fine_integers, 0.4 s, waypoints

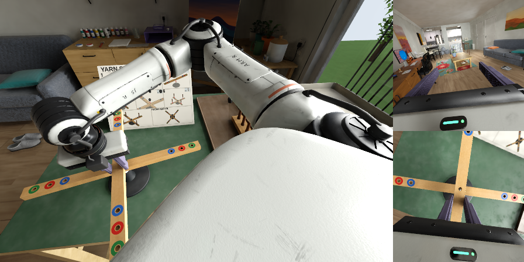R 466 -146 130, 24 -18 -95, -57 -82 1, 31. L 2 657 388, 90 42 -7, 42 -91 0, 128. Base. Head -55 44. Camera 117 -67 538, 41 -59 -69, -82 -57 0
46590,-14592,12979,28732,-8971,4402,3146,197,65694,38820,-20540,-4541,-19100,12800,0,0,0,-9602,7674

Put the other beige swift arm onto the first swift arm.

46495,-14667,12078,28712,-8971,4438,0,148,65703,38803,-20536,-4545,-19103,12800,1,-2,-5,-9583,7674
